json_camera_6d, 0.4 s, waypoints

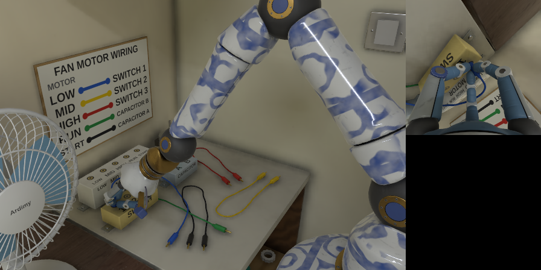R -208 154 865, -63 54 56, -71 -69 -13, 8, tips 0 -15 145, 10 2 143, -11 0 143. Base. Camera 586, 0 -89 -45
{"arm": {"position": [-0.208, 0.154, 0.865], "rotation": [-0.314, 0.483, -0.817, -0.711, -0.690, -0.135], "gripper": 0.008, "thumb": [0.000, -0.015, 0.145], "index": [0.010, 0.002, 0.143], "middle": [-0.011, 0.000, 0.143]}, "base": [0.000, 0.000, 0.000]}

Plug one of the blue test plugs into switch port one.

{"arm": {"position": [-0.206, 0.152, 0.863], "rotation": [-0.313, 0.481, -0.819, -0.717, -0.686, -0.128], "gripper": 0.011, "thumb": [0.000, -0.017, 0.145], "index": [0.012, 0.003, 0.143], "middle": [-0.012, 0.002, 0.143]}, "base": [0.000, 0.000, 0.000]}
